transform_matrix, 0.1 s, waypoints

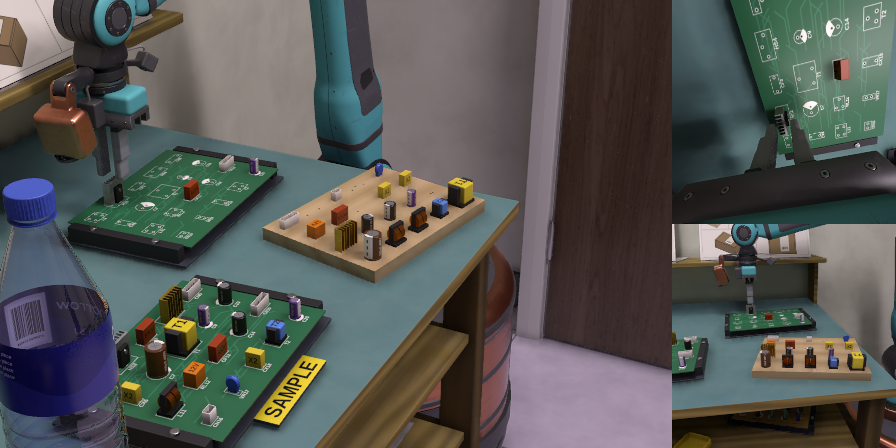R 673 16 924, 0 0 -100, -21 98 0, 19. Camera 1655 1109 1582, -72 -52 -46, -58 82 -2
matrix: -0.979 -0.205 0.004 0.673 -0.205 0.979 0.003 0.016 -0.004 0.002 -1.000 0.924; gripper: 0.019

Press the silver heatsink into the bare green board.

matrix: -0.979 -0.206 0.001 0.673 -0.206 0.979 0.001 0.017 -0.001 0.001 -1.000 0.924; gripper: 0.000
